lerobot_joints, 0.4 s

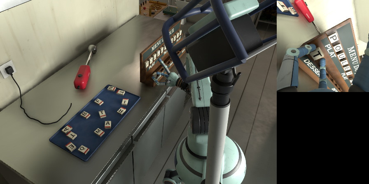R joints 76 52 122 119 97 -114, 286 -445 90, 97 -26 3, -23 -82 53, 101, tips 0 -31 147, 98 57 127, -28 16 147. Torso joints 268. Base. Camera 42 705 971, 23 -71 -66, -96 -29 -1
{"j1.pos": 76.5, "j2.pos": 51.7, "j3.pos": 122.2, "j4.pos": 119.3, "j5.pos": 96.7, "j6.pos": -114.2, "grip.pos": 71, "thumb_x.pos": 0.0, "thumb_y.pos": -30.7, "thumb_z.pos": 146.8, "index_x.pos": 97.6, "index_y.pos": 56.6, "index_z.pos": 126.5, "middle_x.pos": -28.4, "middle_y.pos": 16.0, "middle_z.pos": 146.7, "t1.pos": 267.9, "forward.pos": 0.0, "left.pos": 0.0, "turn_left.pos": 0.0}

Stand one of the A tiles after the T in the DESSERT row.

{"j1.pos": 77.2, "j2.pos": 50.7, "j3.pos": 124.6, "j4.pos": 118.9, "j5.pos": 96.7, "j6.pos": -114.0, "grip.pos": 71, "thumb_x.pos": 0.0, "thumb_y.pos": -30.3, "thumb_z.pos": 146.9, "index_x.pos": 97.4, "index_y.pos": 56.2, "index_z.pos": 126.0, "middle_x.pos": -27.6, "middle_y.pos": 16.1, "middle_z.pos": 146.7, "t1.pos": 267.9, "forward.pos": 0.0, "left.pos": 0.0, "turn_left.pos": 0.0}
